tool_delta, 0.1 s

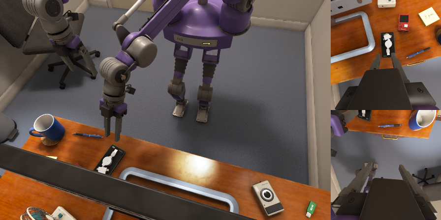R -330 517 499, 0 100 0, -95 0 31, 80. L -238 645 302, -23 86 -45, -88 1 47, 32. Camera 770, -7 85 52, 100 8 0

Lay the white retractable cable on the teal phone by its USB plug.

R500500500 L499499489500500500500
